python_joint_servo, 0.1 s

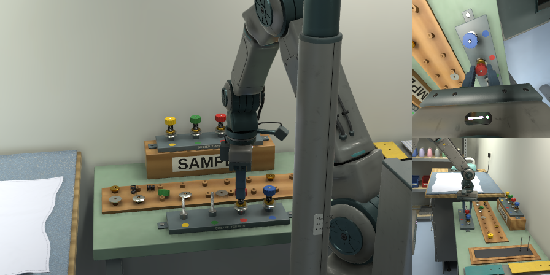R joints -34 23 -24 121 15 39 108, 465 98 73, 0 1 -100, -95 31 0, 26. Torso joints 507. Base. Camera -845 466 791, 90 -20 -40, -22 -97 -2
arm.servo_j([-0.595, 0.395, -0.424, 2.113, 0.263, 0.681, 1.881])
arm.gripper.move(0.026)
torso.move(0.507)
base.move(0.000, 0.000, 0.000)

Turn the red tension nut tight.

arm.servo_j([-0.692, 0.418, -0.541, 2.109, 0.333, 0.696, 2.285])
arm.gripper.move(0.000)
base.move(0.000, 0.000, -0.001)
